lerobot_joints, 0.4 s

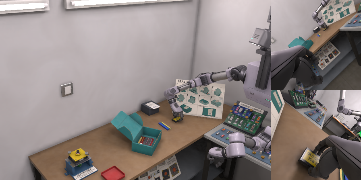R joints -8 64 83 101 -90 -108, 303 -535 23, 0 2 -100, -13 99 2, 45, tips 15 16 124, 23 76 126, 5 76 126, -12 41 57, -27 39 52. L joints 34 -4 84 46 -107 -68, 557 97 117, 1 -17 -99, -3 98 -17, 22, tips 15 -21 124, 23 -72 125, 5 -44 74, -11 -40 66, -27 -38 59. Torso joints 539. Base. Camera 1611 920 1119, -48 -78 -40, -86 51 2
{"right_j1.pos": -8.0, "right_j2.pos": 63.5, "right_j3.pos": 83.1, "right_j4.pos": 101.4, "right_j5.pos": -89.6, "right_j6.pos": -107.8, "right_grip.pos": 47, "right_thumb_x.pos": 14.9, "right_thumb_y.pos": 16.3, "right_thumb_z.pos": 124.4, "right_index_x.pos": 23.1, "right_index_y.pos": 76.2, "right_index_z.pos": 125.6, "right_middle_x.pos": 5.0, "right_middle_y.pos": 76.2, "right_middle_z.pos": 125.6, "right_ring_x.pos": -11.6, "right_ring_y.pos": 41.3, "right_ring_z.pos": 56.7, "right_little_x.pos": -27.4, "right_little_y.pos": 38.8, "right_little_z.pos": 52.0, "left_j1.pos": 34.2, "left_j2.pos": -4.2, "left_j3.pos": 83.9, "left_j4.pos": 45.8, "left_j5.pos": -107.2, "left_j6.pos": -67.6, "left_grip.pos": 22, "left_thumb_x.pos": 14.9, "left_thumb_y.pos": -21.3, "left_thumb_z.pos": 124.4, "left_index_x.pos": 22.7, "left_index_y.pos": -71.9, "left_index_z.pos": 125.4, "left_middle_x.pos": 5.0, "left_middle_y.pos": -43.7, "left_middle_z.pos": 74.2, "left_ring_x.pos": -11.3, "left_ring_y.pos": -40.2, "left_ring_z.pos": 65.9, "left_little_x.pos": -27.1, "left_little_y.pos": -37.7, "left_little_z.pos": 59.2, "t1.pos": 538.9, "forward.pos": 0.0, "left.pos": 0.0, "turn_left.pos": 0.0}

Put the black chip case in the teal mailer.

{"right_j1.pos": -1.5, "right_j2.pos": 62.8, "right_j3.pos": 86.3, "right_j4.pos": 101.0, "right_j5.pos": -85.9, "right_j6.pos": -90.1, "right_grip.pos": 32, "right_thumb_x.pos": 16.0, "right_thumb_y.pos": 34.1, "right_thumb_z.pos": 121.4, "right_index_x.pos": 22.2, "right_index_y.pos": 66.4, "right_index_z.pos": 124.0, "right_middle_x.pos": 5.0, "right_middle_y.pos": 66.8, "right_middle_z.pos": 123.4, "right_ring_x.pos": -11.5, "right_ring_y.pos": 41.2, "right_ring_z.pos": 56.7, "right_little_x.pos": -27.4, "right_little_y.pos": 39.5, "right_little_z.pos": 50.7, "left_j1.pos": 34.2, "left_j2.pos": -4.2, "left_j3.pos": 84.0, "left_j4.pos": 45.8, "left_j5.pos": -107.2, "left_j6.pos": -67.6, "left_grip.pos": 22, "left_thumb_x.pos": 14.8, "left_thumb_y.pos": -21.1, "left_thumb_z.pos": 123.6, "left_index_x.pos": 22.7, "left_index_y.pos": -72.4, "left_index_z.pos": 125.3, "left_middle_x.pos": 5.0, "left_middle_y.pos": -43.7, "left_middle_z.pos": 73.7, "left_ring_x.pos": -11.4, "left_ring_y.pos": -40.2, "left_ring_z.pos": 66.0, "left_little_x.pos": -27.1, "left_little_y.pos": -37.7, "left_little_z.pos": 59.3, "t1.pos": 538.8, "forward.pos": 0.0, "left.pos": 0.2, "turn_left.pos": 0.0}
